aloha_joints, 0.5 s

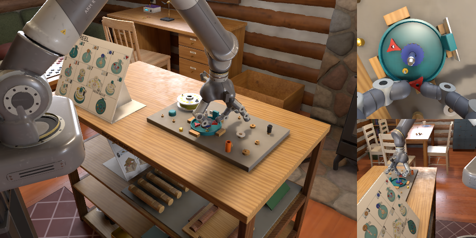R joints -7 39 2 102 -6 45 -9, 608 104 63, 0 9 -100, 100 2 0, 13, tips 0 -21 158, 30 114 166, 0 15 160, -30 115 164. Torso joints 812. Base. Camera 159 -704 629, 31 80 -51, 93 -38 -2
[-0.114, 0.684, 0.038, 1.776, -0.102, 0.780, -0.154, 0.08, 0.000, -0.021, 0.158, 0.030, 0.114, 0.166, 0.000, 0.015, 0.160, -0.030, 0.115, 0.164, 0.812, 0.000, 0.000, 0.000]

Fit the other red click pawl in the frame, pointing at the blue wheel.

[-0.099, 0.681, 0.085, 1.832, -0.135, 0.735, -0.275, 0.06, 0.000, -0.019, 0.158, 0.030, 0.119, 0.161, 0.000, 0.014, 0.159, -0.030, 0.115, 0.164, 0.812, 0.000, 0.000, 0.001]
